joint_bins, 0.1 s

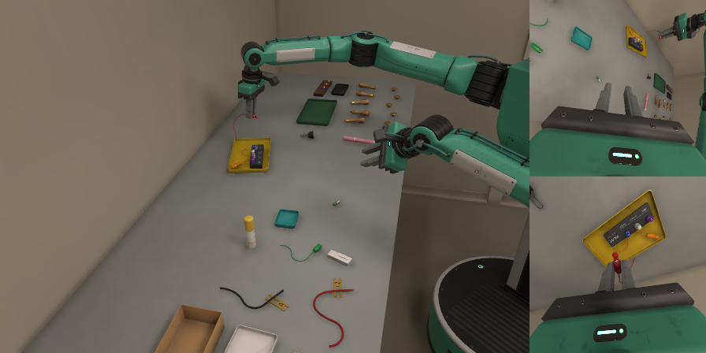R joints 114 66 -117 46 99 -86 37, 595 -784 154, 10 -6 -99, 86 51 6, 13. L joints 90 7 -80 88 91 -47 -135, 574 -244 218, 11 -79 -60, -61 -53 59, 24. Torso joints 537. Camera 1309 458 832, -43 -71 -55, -83 55 -7

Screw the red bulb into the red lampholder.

124 126 129 122 129 130 123 0 128 128 128 128 128 128 128 56 128
